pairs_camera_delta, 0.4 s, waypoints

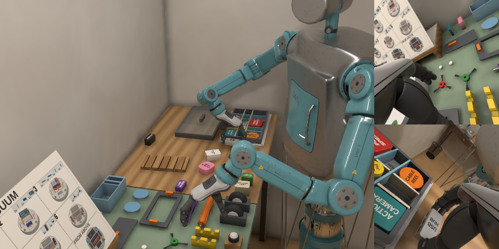R 192 65 1824, 3 90 43, 94 12 -31, 55, tips 15 12 124, 24 81 125, 7 81 125. L 50 262 1222, 3 90 43, 98 -12 18, 96, tips 15 12 123, 21 -106 124, 4 -106 125. Base. Camera 1668, -3 -90 -43

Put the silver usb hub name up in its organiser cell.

R: position x=+33 y=-50 z=+17 rotation rx=+0.0 ry=+0.1 rz=-0.1 grip=-15 thumb thumb_x=+1 thumb_y=+10 thumb_z=-1 index index_x=+0 index_y=-5 index_z=-1 middle middle_x=+0 middle_y=-6 middle_z=-1 | L: position x=+0 y=+1 z=+0 | base forward=+0 left=+1 turn_left=+0.0
